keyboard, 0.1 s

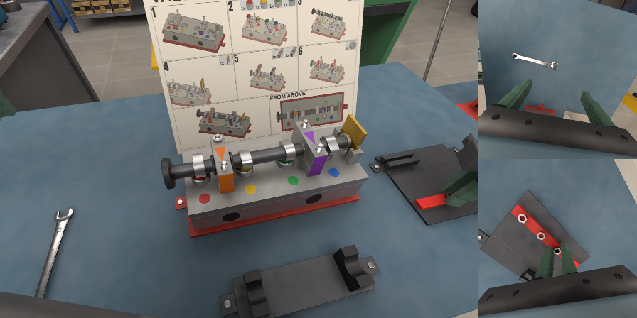R 380 355 206, 0 100 0, -29 0 -96, 15. L -303 193 192, -1 100 -1, -22 1 98, 96. Base. Head 8 51. Camera 1231, 0 78 63, 100 0 0

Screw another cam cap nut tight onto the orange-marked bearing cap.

R> x15
